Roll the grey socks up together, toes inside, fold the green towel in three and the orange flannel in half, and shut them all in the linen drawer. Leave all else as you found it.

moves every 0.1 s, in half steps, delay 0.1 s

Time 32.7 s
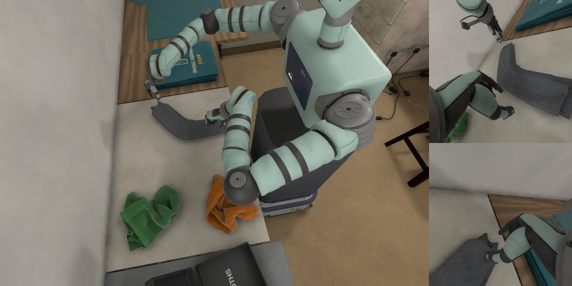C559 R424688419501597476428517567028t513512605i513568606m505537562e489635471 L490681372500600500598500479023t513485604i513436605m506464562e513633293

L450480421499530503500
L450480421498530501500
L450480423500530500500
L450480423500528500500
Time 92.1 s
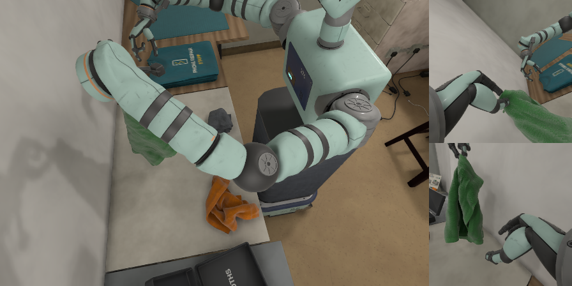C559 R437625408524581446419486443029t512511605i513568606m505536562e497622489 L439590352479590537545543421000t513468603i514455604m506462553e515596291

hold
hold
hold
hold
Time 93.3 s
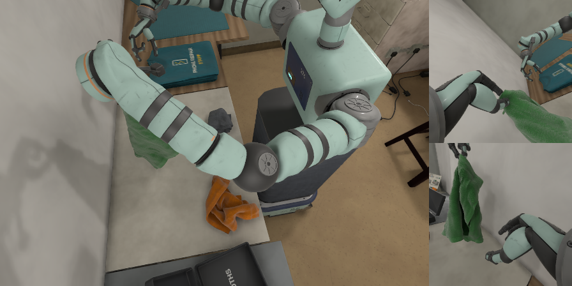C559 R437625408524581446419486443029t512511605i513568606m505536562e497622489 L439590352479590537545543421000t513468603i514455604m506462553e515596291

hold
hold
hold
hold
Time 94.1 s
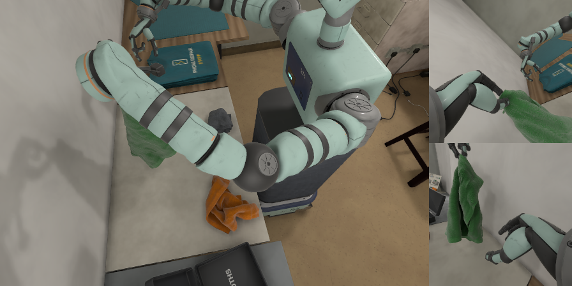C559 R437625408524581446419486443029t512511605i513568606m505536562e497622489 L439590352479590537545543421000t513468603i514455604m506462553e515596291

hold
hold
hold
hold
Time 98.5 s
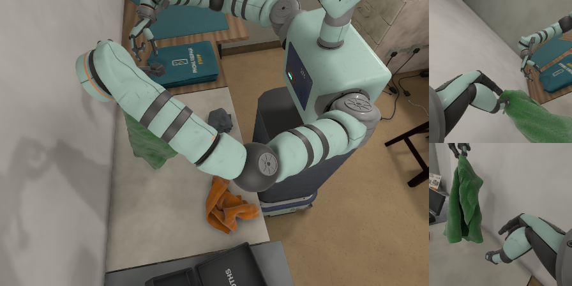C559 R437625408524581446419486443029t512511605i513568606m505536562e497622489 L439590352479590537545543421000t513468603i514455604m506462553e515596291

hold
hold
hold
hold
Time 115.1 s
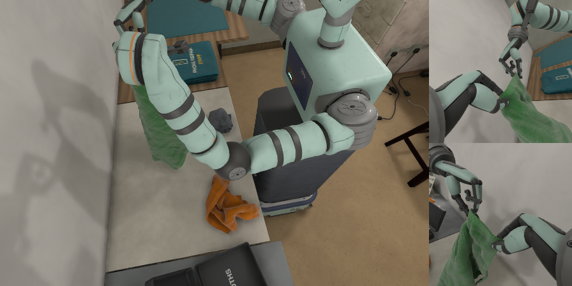C559 R445593376515586452415487450000t512532605i514543606m505538553e487600464 L450589353487592538574534442000t513467603i514455604m506462553e505620306

R490486507505514515500 L489498499505464494500e499502503
R492486507504512513500 L489496499505468494500
R494490506504512511500 L492498501505472496500
R495490506503510510500 L494498500503476497500
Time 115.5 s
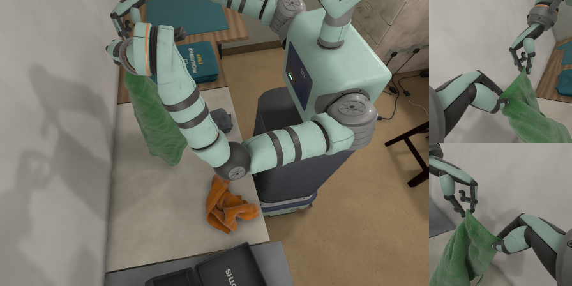C559 R442591378501589454412479458000t512532605i514543606m505538553e488597465 L446589353482591537587532464000t513467603i514455604m506462553e505620307

R495490504502508508500 L496498499503480497500
R497492503502508506500 L497496499504484499500
R499494503501506504500 L499496498502490499500
R501496502501504504500 L501496497500494500500
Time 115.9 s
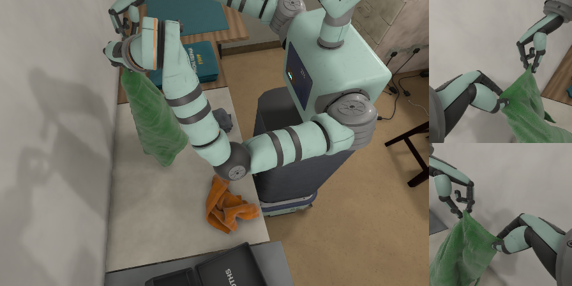C559 R440590379493589456410475464000t512532605i514544606m505538553e488596466 L444590353478590537592531478000t513467603i514455604m506462553e505620306

L502496499500496500500
hold
R503496501
hold
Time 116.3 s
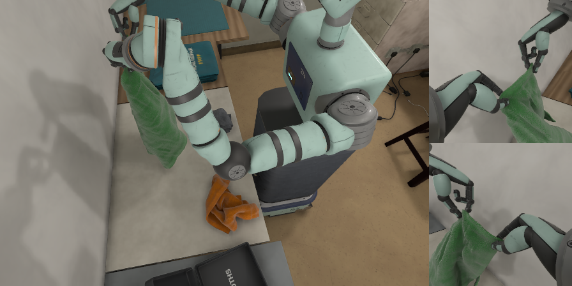C559 R440590379492589456410474464000t512532605i514544606m505538553e488596466 L444590353478590536593531480000t513467603i514455604m506462553e505620306

hold
hold
hold
hold
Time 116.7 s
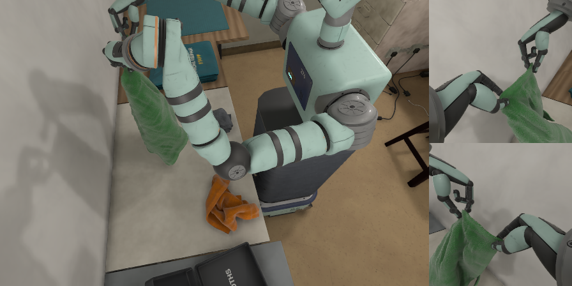C559 R440590379492589456410474464000t512532605i514544606m505538553e488596466 L444590353478590536593531480000t513467603i514455604m506462553e505620306

hold
hold
hold
hold
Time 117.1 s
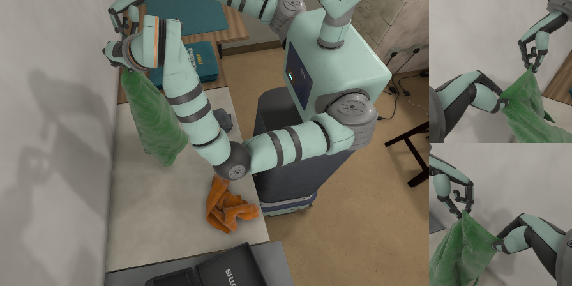C559 R440590379492589456410474464000t512532605i514544606m505538553e488596466 L444590353478590536593531480000t513467603i514455604m506462553e505620306

hold
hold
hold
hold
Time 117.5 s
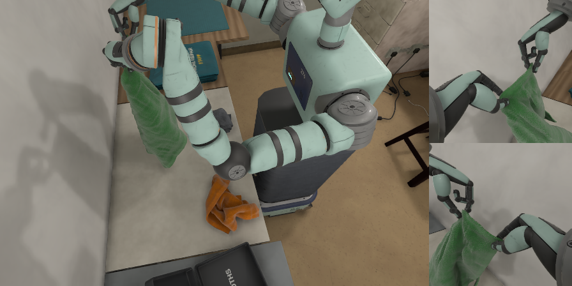C559 R440590379492589456410474464000t512532605i514544606m505538553e488596466 L444590353478590536593531480000t513467603i514455604m506462553e505620306

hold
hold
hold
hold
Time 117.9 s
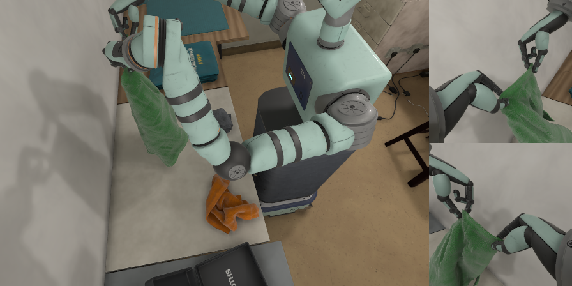C559 R440590379492589456410474464000t512532605i514544606m505538553e488596466 L444590353478590536593531480000t513467603i514455604m506462553e505620306

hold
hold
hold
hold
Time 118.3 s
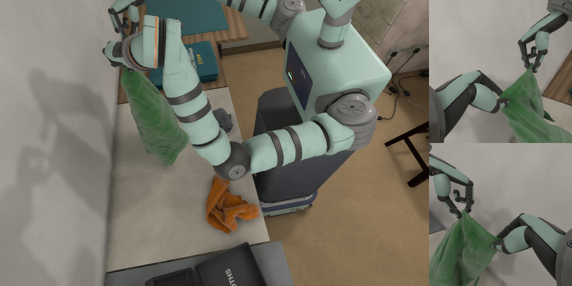C559 R440590379492589456410474464000t512532605i514544606m505538553e488596466 L444590353478590536593531480000t513467603i514455604m506462553e505620306

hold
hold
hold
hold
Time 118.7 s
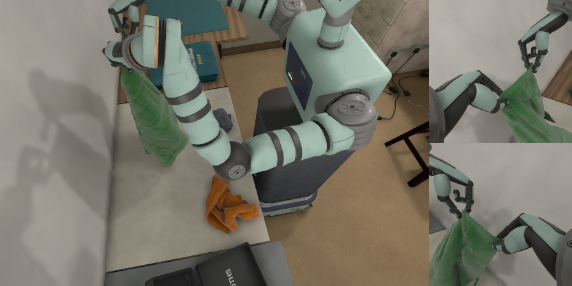C559 R440590379492589456410474464000t512532605i514544606m505538553e488596466 L444590353478590536593531480000t513467603i514455604m506462553e505620306

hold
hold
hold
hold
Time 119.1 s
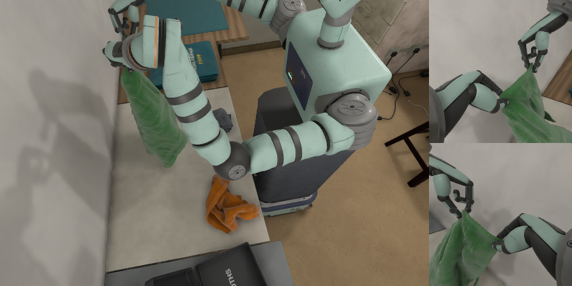C559 R440590379492589456410474464000t512532605i514544606m505538553e488596466 L444590353478590536593531480000t513467603i514455604m506462553e505620306

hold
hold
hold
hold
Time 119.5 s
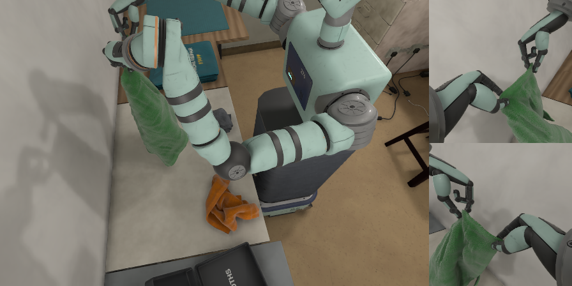C559 R440590379492589456410474464000t512532605i514544606m505538553e488596466 L444590353478590536593531480000t513467603i514455604m506462553e505620306

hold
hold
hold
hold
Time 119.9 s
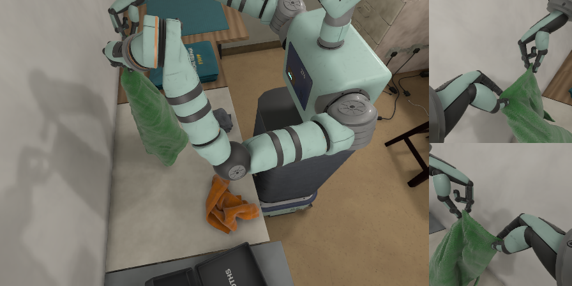C559 R440590379492589456410474464000t512532605i514544606m505538553e488596466 L444590353478590536593531480000t513467603i514455604m506462553e505620306

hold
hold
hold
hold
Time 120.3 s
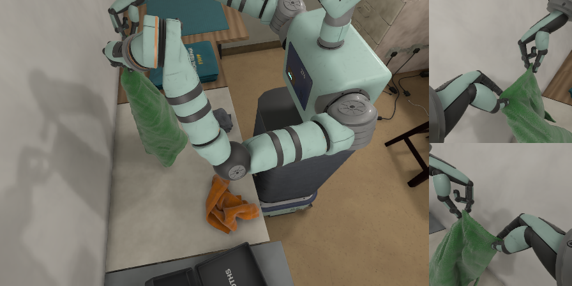C559 R440590379492589456410474464000t512532605i514544606m505538553e488596466 L444590353478590536593531480000t513467603i514455604m506462553e505620306

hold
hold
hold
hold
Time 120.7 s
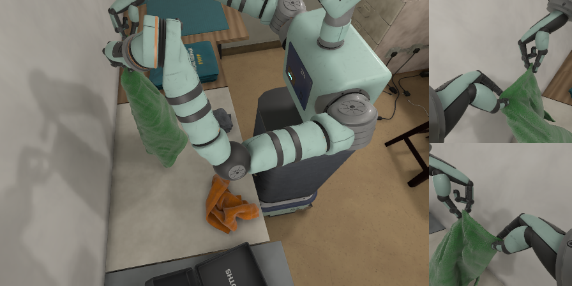C559 R440590379492589456410474464000t512532605i514544606m505538553e488596466 L444590353478590536593531480000t513467603i514455604m506462553e505620306

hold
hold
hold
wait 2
R503496501 L502498499500498500500
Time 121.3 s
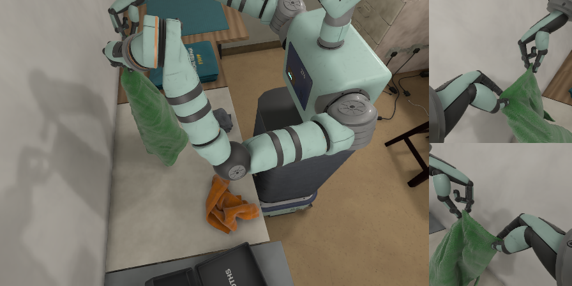C559 R440590379492589456410474464000t512532605i514544606m505538553e488596466 L444590353478590536593531480000t513467603i514455604m506462553e505620306

R501496502 L498496501501496502500
R497496503500502500500 L494496502501494502500
R495496504500504500500 L490496503501492502500
R493496504500504500500 L487496504501490504500
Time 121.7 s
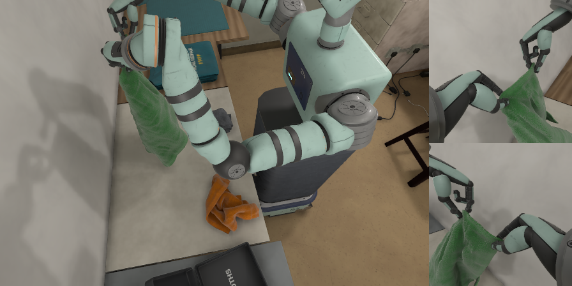C559 R439590379491590456410474465000t512532605i514544606m505538553e488595466 L443590354476590536593532483000t513467603i514455604m506462553e505619307

R492496507499506503500 L485496507502488506500
R488494508499508503500 L480496509502484506500
R486494509498508501500 L476496510502482506500
R484494509498508501500 L474494510502480506500
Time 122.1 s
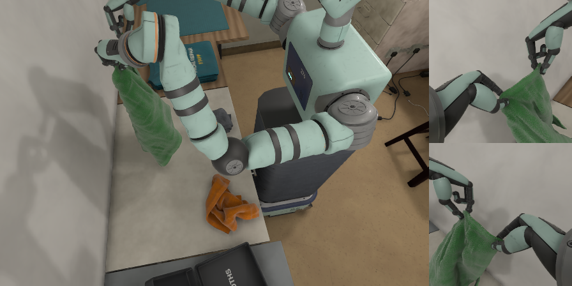C559 R436589381489589456408474470000t512532605i514544606m505538553e488595466 L438589355469589534593535493000t513467603i514455604m506462553e504619309

R484494509498508501500 L470496512500478506500
R483494507499510503500 L470496512501478508500
R483494507501510502500 L470496512501478508500
R482494510500510500500 L470496512501478508500
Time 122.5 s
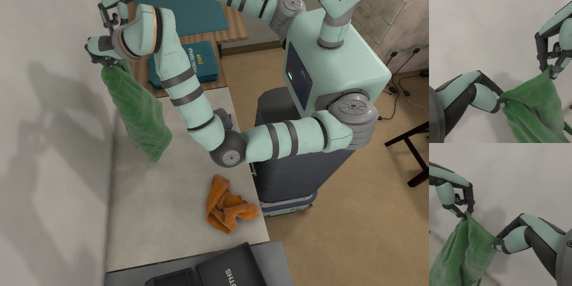C559 R431589383485589456407473477000t512532605i514544606m505538553e488595465 L430589357460587529591539509000t513467603i514455604m506462553e503618314

R482494510498510501500 L470494512501478508500
R483494507499508503500 L470494512501478508500
R483494507499508503500 L470496512499478509500
R483494507499510503500 L472496511498478507500
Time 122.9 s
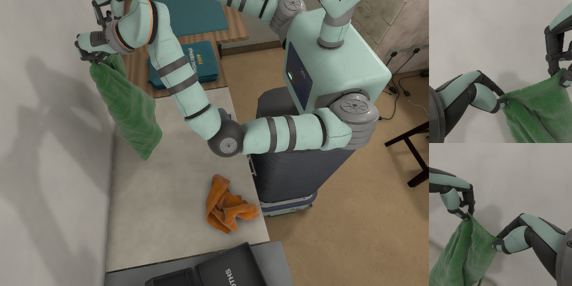C559 R426588385482588456405472483000t512532605i514544606m505538553e488595464 L422589360451585521586544524000t513467603i514455604m506462553e502615319

R485494507499510503500 L476496512500480506500
R489494506 L480496509500484506500
R491496505500506500500 L482496508499486504500
R493496504500506500500 L485496505499488504500
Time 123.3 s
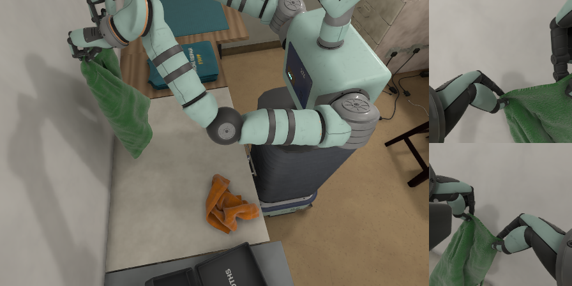C559 R422588387479588457405471489000t512532605i514544606m505538553e488594463 L415589362445583513581548535000t513467603i514455604m506462553e502611325

R495494504 L490496503499492504500
R498494501499502503500 L494496502499494503500
R502496499 L497496499499496503500
R502498499500502500500 L502496499501498502500
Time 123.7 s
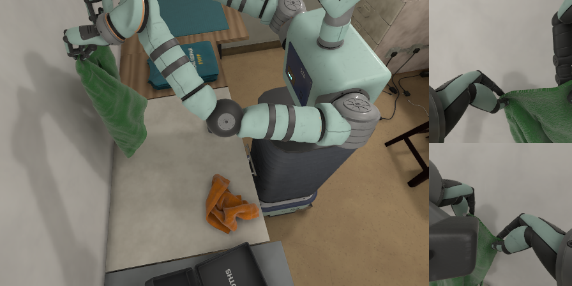C559 R421587387477587457405471491000t512532605i514544606m505538553e488594463 L412588363443582509577550539000t513467603i514455604m506462553e502609329

hold
R504496499
hold
hold
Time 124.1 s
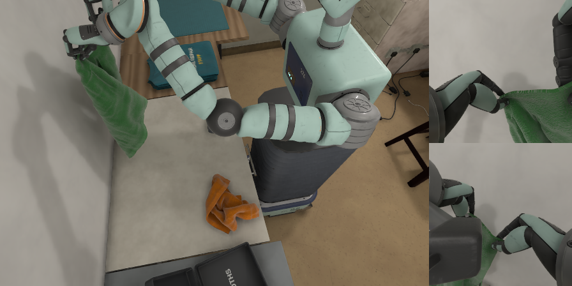C559 R420587387477587457405471492000t512532605i514544606m505538553e488594462 L412588363442581509577550540000t513467603i514455604m506462553e502609330

hold
hold
hold
hold
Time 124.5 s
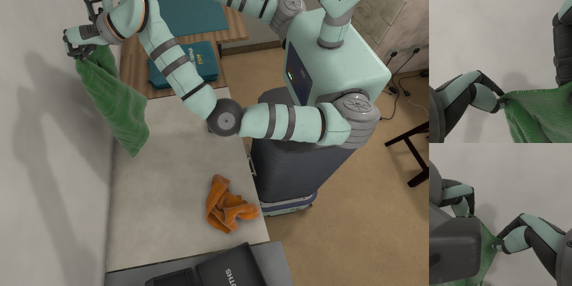C559 R420587387477587457405471492000t512532605i514544606m505538553e488594463 L412588363442581509577550540000t513467603i514455604m506462553e502609329

hold
hold
hold
hold
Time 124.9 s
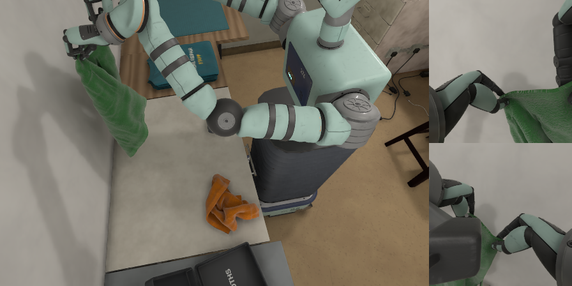C559 R420587387477587457405471492000t512532605i514544606m505538553e488594463 L412588363442581509577550540000t513467603i514455604m506462553e502609329

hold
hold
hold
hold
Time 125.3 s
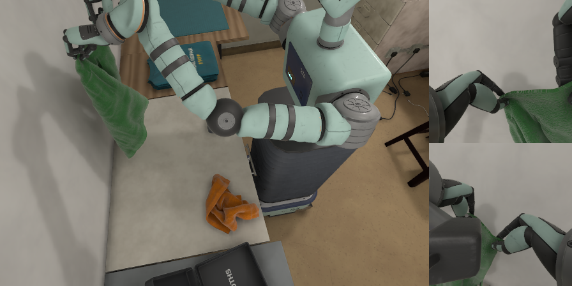C559 R420587387477587457405471492000t512532605i514544606m505538553e488594463 L412588363442581509577550540000t513467603i514455604m506462553e502609329

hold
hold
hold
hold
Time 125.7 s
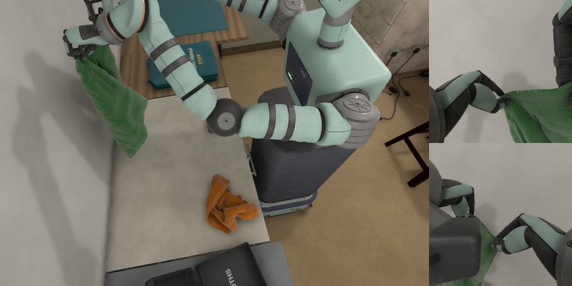C559 R420587387477587457405471492000t512532605i514544606m505538553e488594463 L412588363442581509577550540000t513467603i514455604m506462553e502609329

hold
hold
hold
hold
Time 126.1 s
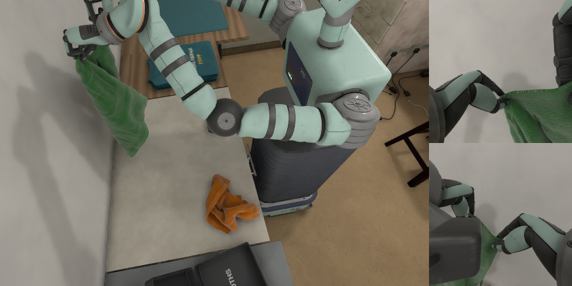C559 R420587387477587457405471492000t512532605i514544606m505538553e488594463 L412588363442581509577550540000t513467603i514455604m506462553e502609329

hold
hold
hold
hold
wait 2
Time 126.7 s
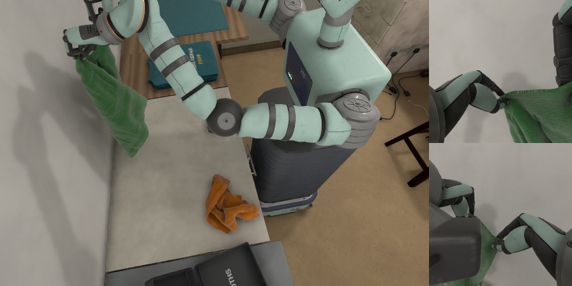C559 R420587387477587457405471492000t512532605i514544606m505538553e488594463 L412588363442581509577550540000t513467603i514455604m506462553e502609329

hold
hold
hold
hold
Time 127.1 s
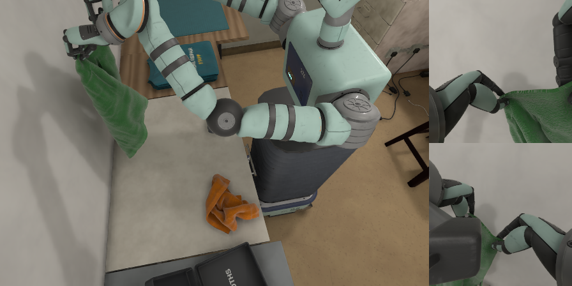C559 R420587387477587457405471492000t512532605i514544606m505538553e488594463 L412588363442581509577550540000t513467603i514455604m506462553e502609329

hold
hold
R504496492500498500500 L506498492500502500500
R502496487 L506498486500506500500
R500496481501496502500 L507498477499510498500
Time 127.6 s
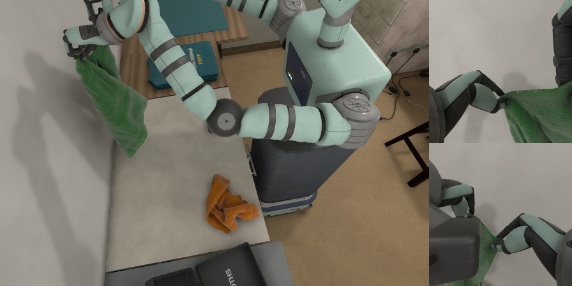C559 R421587387477587457405471491000t512532605i514544606m505538553e488594462 L412588363442581509577550539000t513467603i514455604m506462553e502609329

R500496473501492504500 L509498470501516497500
R499496465501490504500 L511498463501520497500
R497496459501490504500 L513498454501524496500
R497498451501488504500 L517498446501530496500
